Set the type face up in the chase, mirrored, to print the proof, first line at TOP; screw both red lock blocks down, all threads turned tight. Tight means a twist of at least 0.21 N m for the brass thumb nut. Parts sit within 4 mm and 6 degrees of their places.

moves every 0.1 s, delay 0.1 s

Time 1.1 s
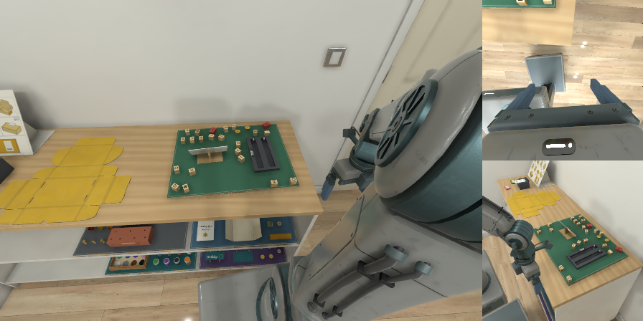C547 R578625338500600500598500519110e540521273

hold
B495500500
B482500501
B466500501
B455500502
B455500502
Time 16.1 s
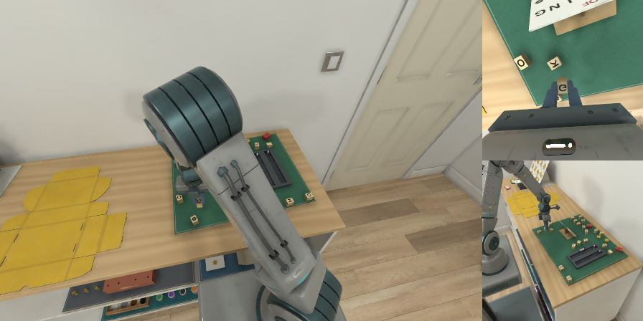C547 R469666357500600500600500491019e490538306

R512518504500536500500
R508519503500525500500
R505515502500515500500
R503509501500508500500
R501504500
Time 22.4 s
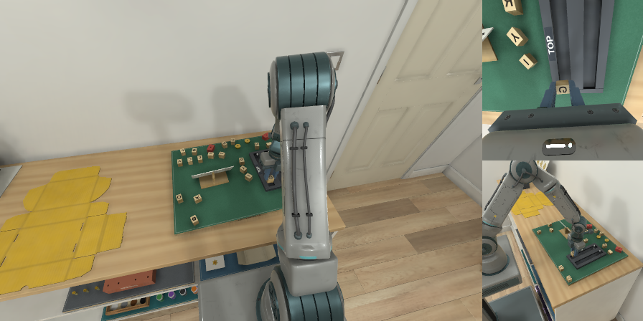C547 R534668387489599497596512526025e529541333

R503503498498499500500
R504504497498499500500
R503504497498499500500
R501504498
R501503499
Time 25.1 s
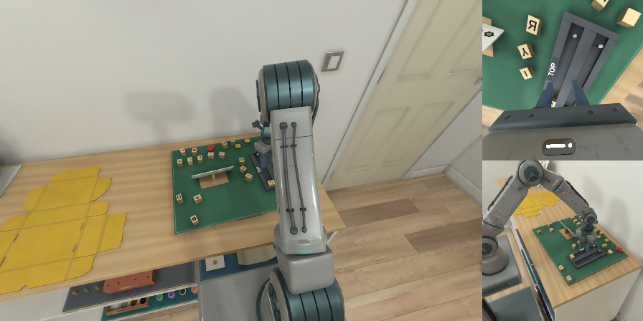C547 R531664410501600498566501575036e527552344

R488501564501459501500
R488506558502462500500
R491510550502468500500
R493512535501477500500
R495512522501486501500
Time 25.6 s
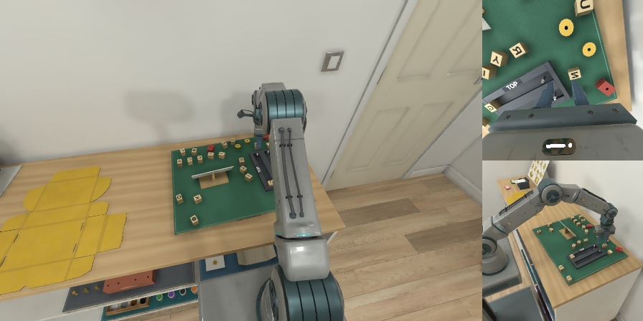C547 R525667440500600499504501600036e529575360

R497507510501494501500
R500502503
hold
hold
R498501498500499500500
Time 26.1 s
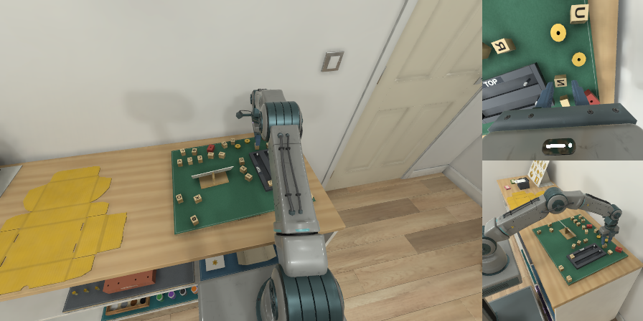C547 R524670444500600500495500600036e530579362

R496503496
R497506497500499500500
R499508499
R500509500
R500508500
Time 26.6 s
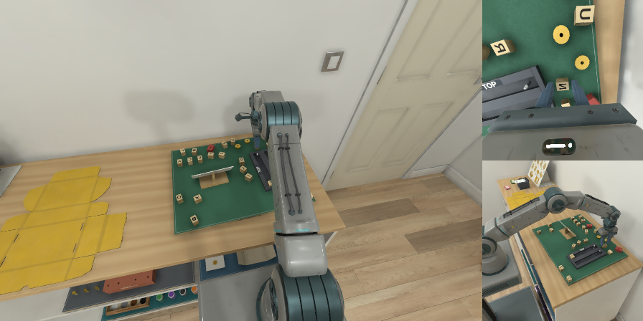C547 R523673443500600500494500600036e529579362

R500506500
R500504500500500500481
hold
hold
hold
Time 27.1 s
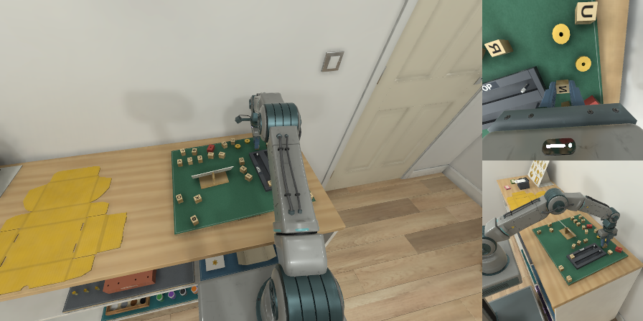C547 R523675443500600500494500600025e529580362

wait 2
R500493499
R500485498500502500500
R502476490500507500500
R504471480500514501500
R507475467499524502500
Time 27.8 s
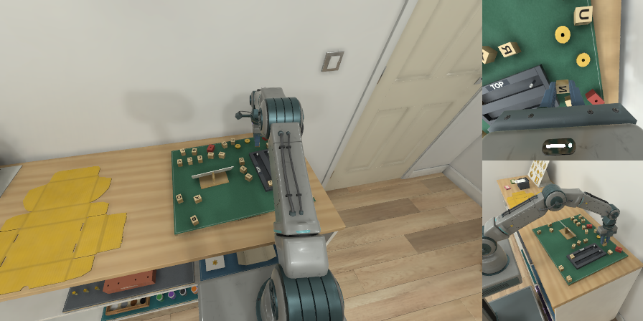C547 R524666439499600500505500600025e530571358

R509485456498532503500
R510494448497538503500
R512498444497541503500
R512501443496542503500
R512503444495542503500e496473473
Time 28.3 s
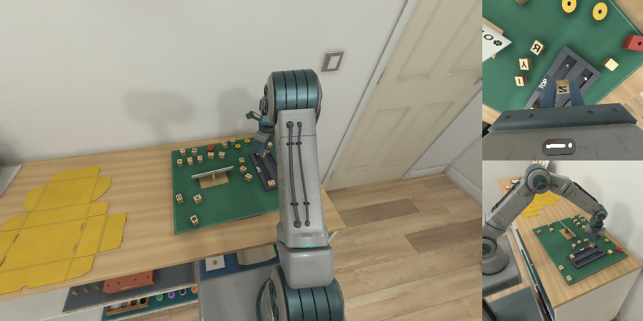C547 R530662412493600499568505573025e530549342

R510510449495538503500
R508517457495532502500
R507519470496523501500
R504515482498514501500
R502508491499506501500
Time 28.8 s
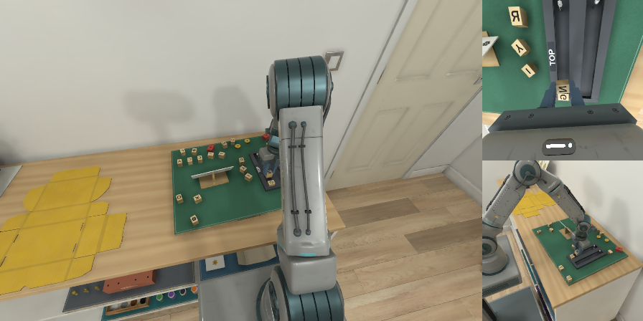C547 R534669392489599497595512528025e529544336

hold
R501500500500500500500
R500500500
hold
R500502499498500499500
R501503498497500499500
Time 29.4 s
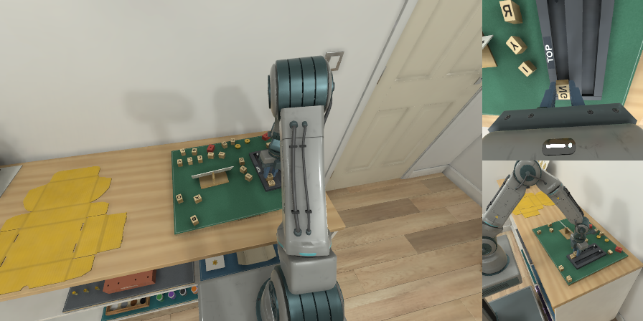C547 R534670391489599496596512527025e529544337

R502503498
R502501499
R501503499501500497500
R500504499501500494500
R500505499502500493500
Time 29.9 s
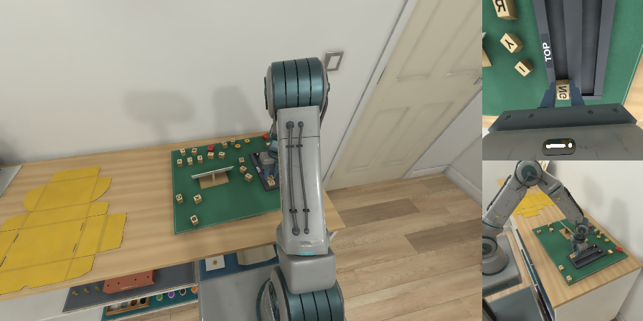C547 R535672390493600495596508527025e527545337

R499505499502500493500
R499504499501500495500
R499502499
R500501499500500499511
hold
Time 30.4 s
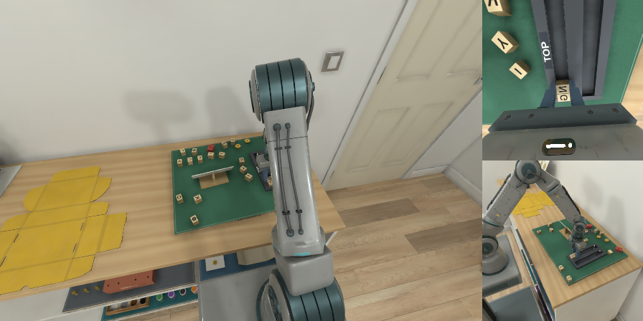C547 R534673389501600497596500527036e522545337

hold
hold
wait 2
R499494500
R498488501501502500500
R493484502501509500500
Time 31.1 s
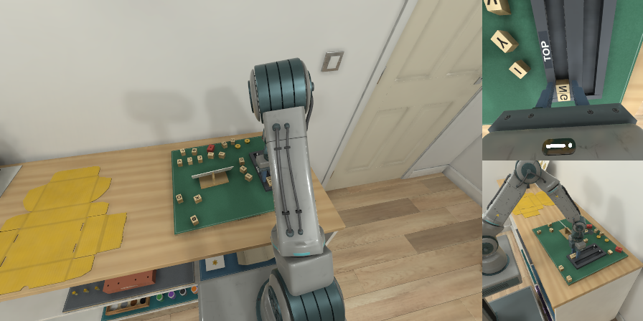C547 R534672389501600497596500526036e522544335

R485484503501519500500
R475489507501533500500
R466496509501543500500
R464502509501545500500
R467505508501542500500
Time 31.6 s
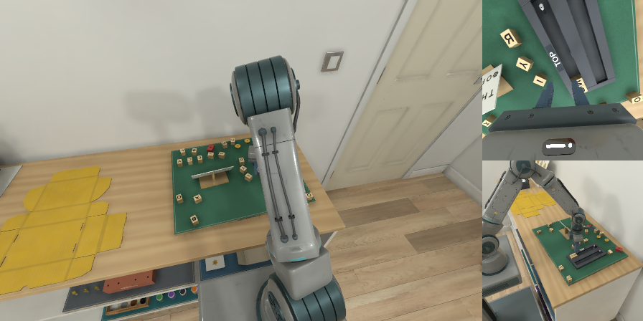C547 R522666393500600499596499473036e509545332

R477507506501532500500e473512501
R485508505501520500500
R493506502501509500500
hold
R501500499500500501500
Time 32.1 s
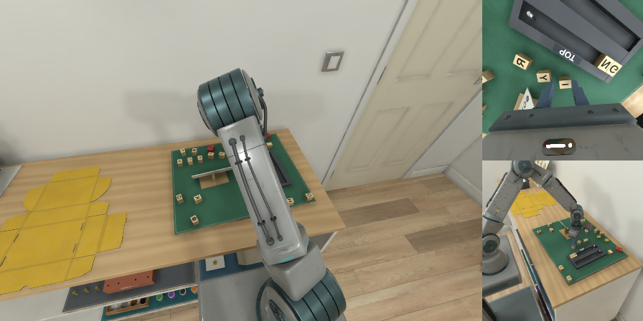C547 R513670395501600500577500436036e501549333

R500500500
hold
hold
R502501498500499500500
R504503497
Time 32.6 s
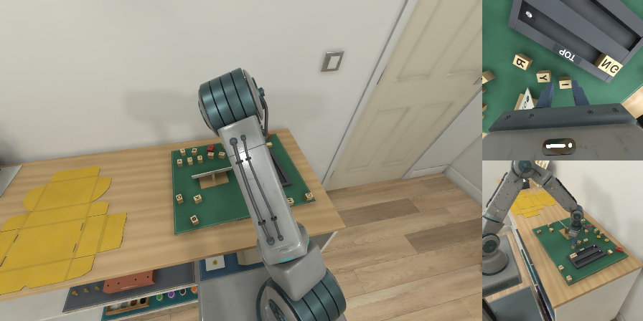C547 R513670395500600500577500436036e501549333

R503506498500499500500
R501508499
R500509500
R500508500
R500506500
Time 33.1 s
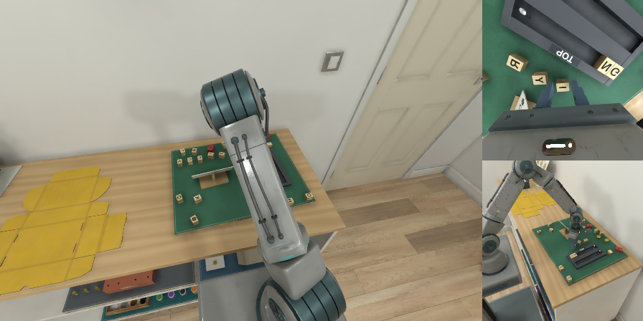C547 R514673394500600500578500437036e502551335

R500503500500500500481
hold
hold
R500500500
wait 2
R500493500
